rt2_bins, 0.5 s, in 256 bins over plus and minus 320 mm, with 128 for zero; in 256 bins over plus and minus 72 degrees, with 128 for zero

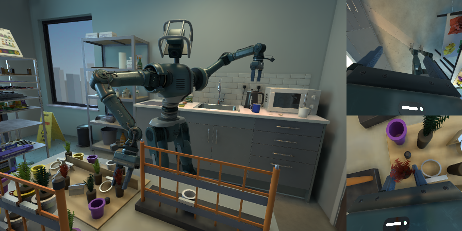R 299 -589 60, 18 -49 -85, -93 -36 1, 43. L 419 405 485, 0 0 -100, 0 -100 0, 110. Base. Camera 870 -874 482, -68 70 -22, 71 70 3

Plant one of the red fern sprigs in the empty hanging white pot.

0 128 128 134 128 128 128 183 128 128 128 128 128 128 0 128 128 128
